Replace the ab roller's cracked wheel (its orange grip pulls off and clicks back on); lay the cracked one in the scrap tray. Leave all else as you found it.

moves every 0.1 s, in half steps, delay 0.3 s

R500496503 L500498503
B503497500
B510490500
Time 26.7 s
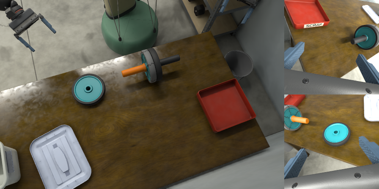C572 R401701374565553445434503425110e376699527 L612703410461553425408476531110e625692576

B519480500
B528471499
L497500492 B536463499
B541459499
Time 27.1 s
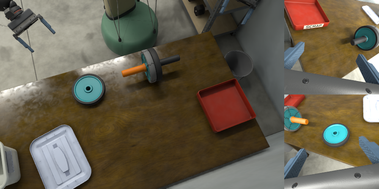C572 R401700372564553445434502425110e375699524 L612702408461553425408476531110e625692573

B545455499
B543457498
B540460499
B536464499
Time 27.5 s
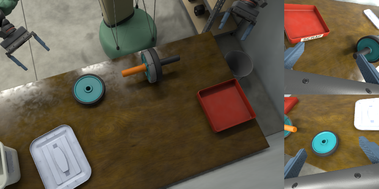C572 R397701349564554445434503425110e372700504 L608703384461553425408475531110e622692552

B528472499
B519481499
R502494506 B509490500
hold
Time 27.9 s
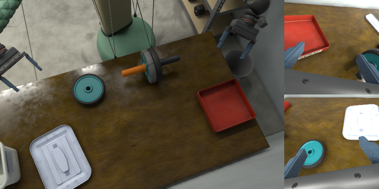C572 R392701327564554445434503425110e368699483 L603703361461553425408476531110e618692530

hold
hold
hold
hold
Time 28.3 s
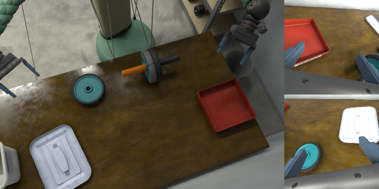C572 R391701323564553445434503425110e367699476 L602703357460553425408476531110e617692523

R525504506500492500500 L485502504498506497500
R554504522500482500500 L471504514494514492500
R581506534498474501500 L457508522489522488500
R598508537498468501500 L448508524486528485500
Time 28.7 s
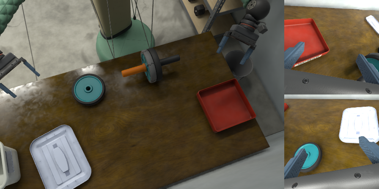C572 R392701322564554445434503425110e367699475 L602703357460553425408476532110e617692522

R606510538500464503500 L442512523486530485500
R608512537500462503500 L440514523488530484500
R608516537500464503500 L440516523487530482500
R608518537500464500465 L438518524487532482465
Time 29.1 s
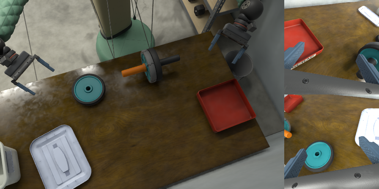C572 R410703329574554459450502413110e366699475 L592705361453551428413487548110e617692525

R604518539500466500500e509510466 L436520525486532485500
R602518539498468501500 L436522525486530485500
R602520539498468501500 L435526526486530485500
R602524536501468502500 L433530528487530482500
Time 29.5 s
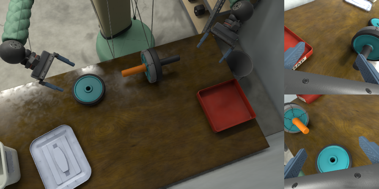C572 R432708336581555479474501403110e365700470 L580709365444552435425503567097e617692526

R599528536501468502500 L432536529487530482500
R602530536498470501500 L432540529488530484500e482512493
R598530537498472501500 L433542528486530485500
R598530537498472501500e534520452 L433542528486530485500
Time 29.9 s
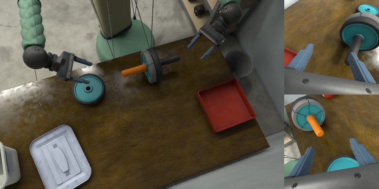C572 R453713343583556498497501400075e367702463 L566715370437553443443518580075e616693526

R596530535501472502500e539520448 L445534524490524487500
R594530532501472502500e542520449 L460524517493518490500
R576524528498478501500e534514455 L480510510
R557518522498484501500e528512467
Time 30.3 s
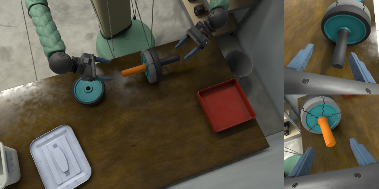C572 R474720350581557515518500402075e372704455 L552725375432555452463531588075e612695526

R528506514500492500500
hold
R500498503
hold
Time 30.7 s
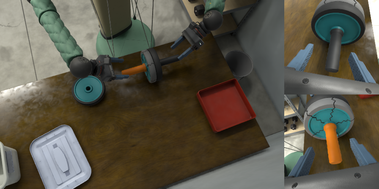C572 R489725355578557526532500405075e378708447 L548727377431556455469534589075e611696525

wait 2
R500496503 L501496502
R500494503
L500494503
hold
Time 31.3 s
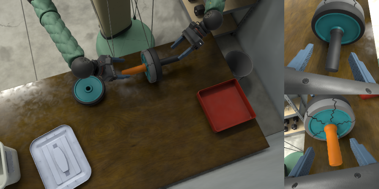C572 R489726355578557527532500405075e379708446 L548727377431556455469534589075e611696525

hold
hold
R512516506498500501479 L489516496500502500500
R524536512 L477534490499502498479
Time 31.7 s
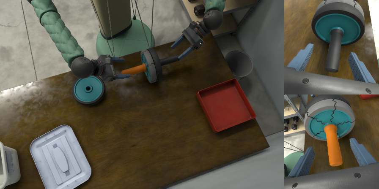C572 R489725355578557527532500405075e379708446 L548727377431556455469534589075e611696525

R532552516 L469550486
R532552516 L474554485
R532550516 L473550488
R527538512 L480540490
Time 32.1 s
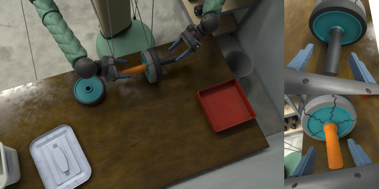C572 R492730356577558526532500405056e381709447 L545732375431556455470534589075e609697523

R516524508 L488526494
R506510505 L494512499
hold
hold
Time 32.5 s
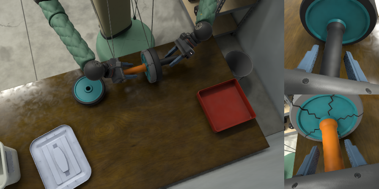C572 R498740359577557527532500405054e385711449 L540742372431556455470534589054e604701520

R501496502500500500460 L500496503500500500460
R501498502500500500460 L500498503500500500460
R500498503500500500460 L501498502500500500460
R500498503500500500490 L501498502500500500460
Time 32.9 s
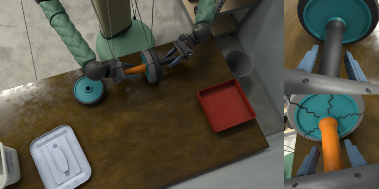C572 R499741359577558526532500405054e386711449 L540743372431556455470534589054e603701520

R500498503498500501490 L500498503500500500490
R500498503497500500490 L500498503500500500490
L501498504500500500490
R498498501500500500500 L502498503
R496498501 L505498504
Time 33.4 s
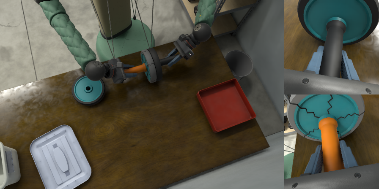C572 R499741359577557527532500405034e386711449 L540743372431556455470534589034e603701519

hold
hold
hold
hold
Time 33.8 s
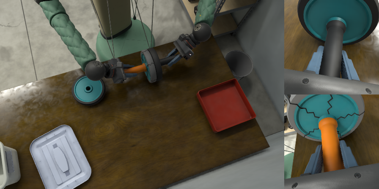C572 R499741359577557526532500405034e386711449 L540743372431556455470535589033e603701519

R489498498 L512498506
R482498496 L519498508
R475498494 L526498511
R470498490 L532498513
hold
R496498501 L505498504
hold
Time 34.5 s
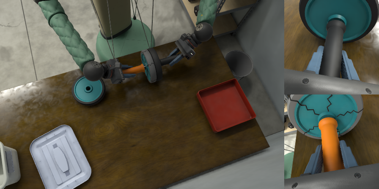C572 R496741358577558526532500405034e385710449 L543743373430556455470534589034e604701520

hold
R485496496 L516498508
R471496492 L530498513
R463496490 L539498516
R463498490 L538498514
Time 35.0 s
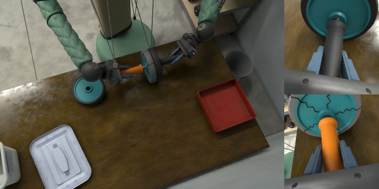C572 R494741357577557526532500405034e384710449 L544743373430556455470534589033e605700521

R462496489e491496494 L539498516e510494510
R468498487 L536498515
R482500476 L538498514
R503502460 L538498514
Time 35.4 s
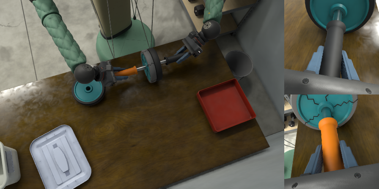C572 R487741355578557526532500405034e380708449 L552743376430556455470534589033e608698524

R532506439499500498500 L538498514
R553510420 L538498514
R563512410500500497500 L539498516
R561516412 L539498516
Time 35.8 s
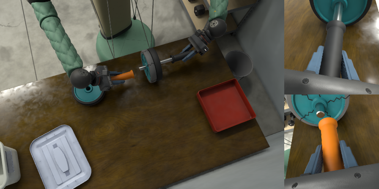C572 R485742348578557526532500405034e380708445 L560743378430556455470534589033e611697527

R554532425 L538498514
R539548446 L532496513
R521552472 L521496512
R506544491
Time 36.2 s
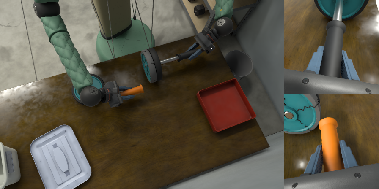C572 R497746330578556527533500405034e392710428 L568743381430555455470534589033e614694530

R498524501
R497510502500500500526
hold
hold
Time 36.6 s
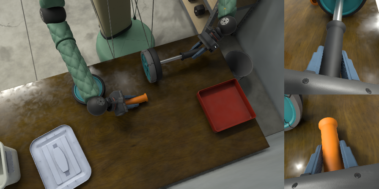C572 R501756324579556527532500405034e400711421 L571743382430556455470534589033e615693532

hold
hold
hold
hold
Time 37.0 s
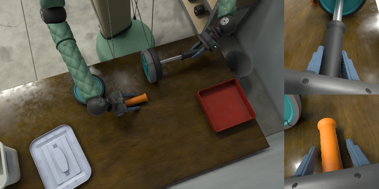C572 R501757324579556527532500405060e400711421 L571743382430556455470534589033e615693532

hold
hold
L498498501
hold
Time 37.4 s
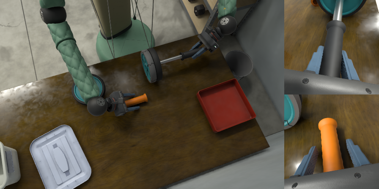C572 R501757324579556527532500405060e400711421 L571743382430556455470534589033e615693532

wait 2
R497470502504502499500
R494442505513502500525
R493426518523502500500
R495424534530504500500e500500503
R496436551536506501500
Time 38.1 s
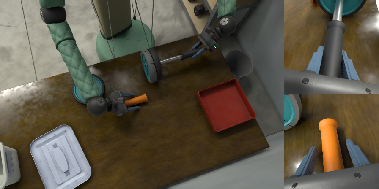C572 R501755324579555527532501405060e400711421 L571743382430556455470534589033e615693532

R498450561538506501500
R499460566538506501500
R499462566537506500500
R501468564537506500500
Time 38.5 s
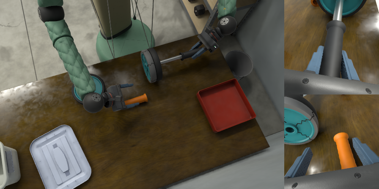C572 R499741330579550535529520406085e397711423 L571743382430556455470534589033e615693532

R505474566537504500500
R507478570537504500500
R507484570537506500500
R508488571538506501500
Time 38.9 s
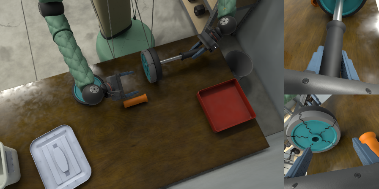C572 R499734343581539544524545414085e396712431 L571743382430556455470534589033e615693532

R510492570538506501500e515510554
R514494565534504499500
R515496556529504498500
R522494539520502500500
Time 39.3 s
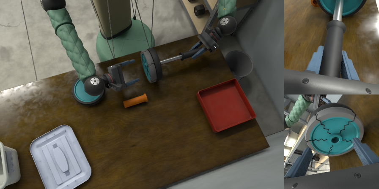C572 R501731357583527549521567428085e396714442 L571743382430556455470534589033e615693532

R527496522513502500500
R520498510
R506498505
R498498501500500500500
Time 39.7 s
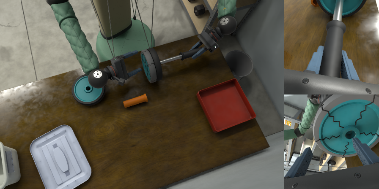C572 R505730368584517551519580443085e399715451 L571743382430556455470534589033e615693532

hold
hold
hold
R504496502
R511496504
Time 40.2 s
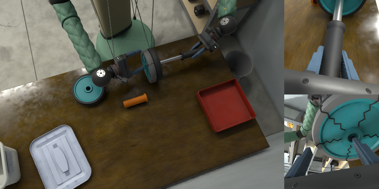C572 R507730370584515551519582446085e400716452 L571743382430556455470534589033e615693532

R511496504
R508496504
R506496501
R504498499502502499500
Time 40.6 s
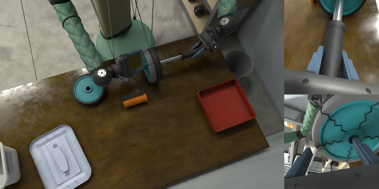C572 R509730370584515551519582446085e401716452 L571743382430556455470534589033e615693532

R503498500502512493500
R504498502505522486500
R510498507506528481500e544508572
R516496508506528481500e552506573
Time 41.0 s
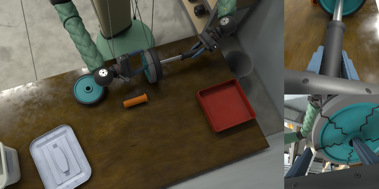C572 R510729370585514550518582446085e402716452 L571743382430556455470534589033e615693532

R513498508505520486500
R507498502502508493492
R499500498
R498500497500500500500
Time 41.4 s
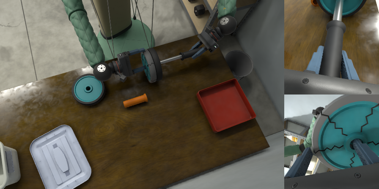C572 R513729371594502534518582445085e409717466 L571743382430556455470534589033e615693532

R496498498
hold
hold
hold
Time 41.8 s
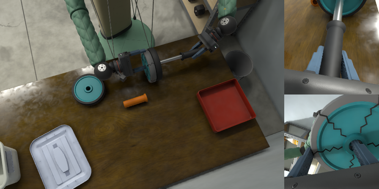C572 R513730371595500532518582446078e411717468 L571743382430556455470534589033e615693531

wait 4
R497498500
L497496500
hold
R497498500
hold
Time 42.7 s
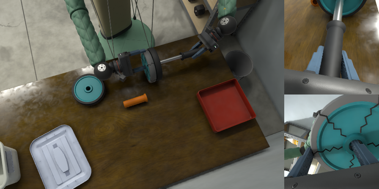C572 R513730371595500532518582446078e411717468 L571743382430556455470534589033e615693532

R496498498
R484498495
R467496490
R461492484498498504500
R466482481495498506500
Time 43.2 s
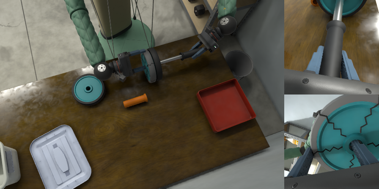C572 R513730370595500532519582446078e411717468 L571743382430556455470534589033e615693531

R474464469490494513500
R482448459483490520500
R492444446478488524500e471496404
R502452439478488527500e481494394
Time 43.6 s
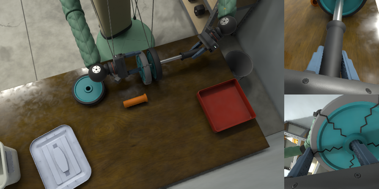C572 R506728367594503533517582445078e406717465 L571743382430556455470534589033e615693531

R516468435476488528500
R527484432476488528500
R534496432476488528500
R536500428476488528500
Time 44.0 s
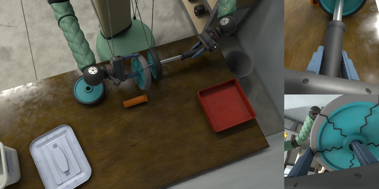C572 R505719357590523538508576435078e399715448 L571743382430556455470534589033e615693531

R538502431478488527500
R541502432476488528500
R549502438476488528500
R560504443476488528500
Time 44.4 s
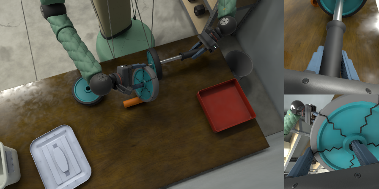C572 R511718342579547540500565424078e399712424 L571743382430556455470534589033e615693532

R575506454478488527500
R590508463476488528500
R596510478478488524500
R603510490481490522500
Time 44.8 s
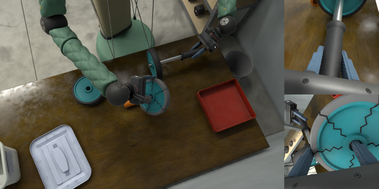C572 R522720328563568537495551414078e406707402 L571743382430556455470534589033e615693532

R607512502483492518500
R604510509485492516500
R605510514485492516500
R607510512485494516500
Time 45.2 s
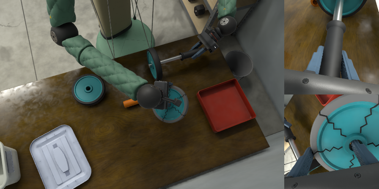C572 R542723322546583531495537407078e422702387 L571743382430556455470534589033e615693532

R603512510485494516500
R603510510486492515500
R603510510486492515500
R603510510484492515500
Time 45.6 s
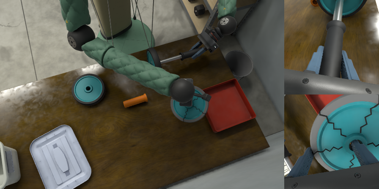C572 R564726324534591524496527404078e442699381 L571743382430556455470534589033e615693532

R604510509484494515500
R603512510485494516500e621448484
R597518510484492519500
R588524507482490519500
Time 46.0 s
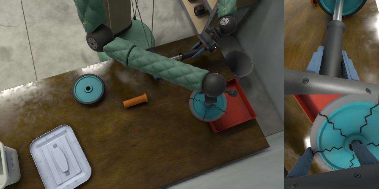C572 R586730326521596517499517401078e464693377 L571743382430556455470534589033e615693532

R566526505483490518500
R542522503486494515500
R517512502492496509500
R503500500
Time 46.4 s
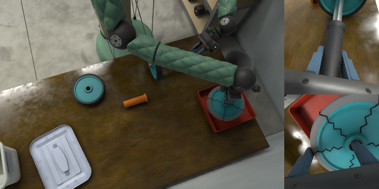C572 R607735327507600506503506400078e487683375 L571743382430556455470534589033e615693532

hold
hold
hold
hold
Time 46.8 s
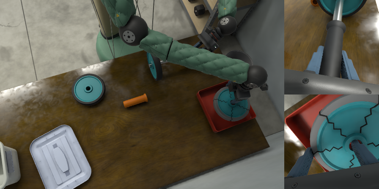C572 R613739328499600500507500400078e496678376 L571743382430556455470534589033e615693532

R498520504499500498500
R498546504498502497500
R498564504
R497560500e529488508
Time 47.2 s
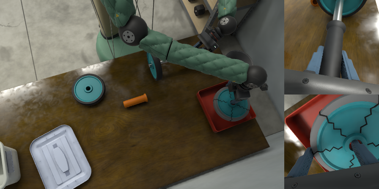C572 R613739328499600500507501400078e496678376 L571743382430556455470534589033e615693532

R497548500
R497534500
R498516501
R497506502499500498506
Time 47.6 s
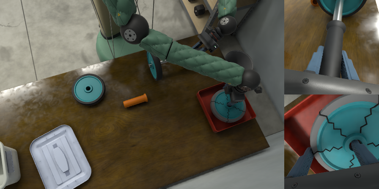C572 R614751328500600500506500400078e497680379 L571743382430556455470534589033e615693532

hold
hold
hold
R497496500500500500500
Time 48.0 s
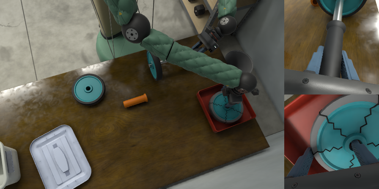C572 R614755328501600500506500400078e499679380 L571743382430556455470534589033e615693532

R497482500
R497470502
R497460502
R497456502
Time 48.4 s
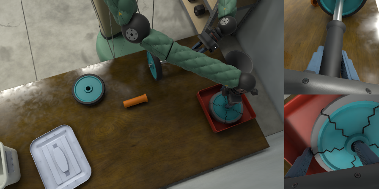C572 R614757328501600499506499400084e498680380 L571743382430556455470534589033e615693532

R497456500
R497462500
R497476500
hold
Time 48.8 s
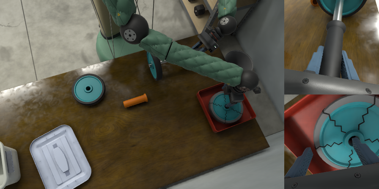C572 R613750328501600499506499400084e497680379 L571743382430556455470534589033e615693532

R497496502
hold
R493492500
R477478500501500494500
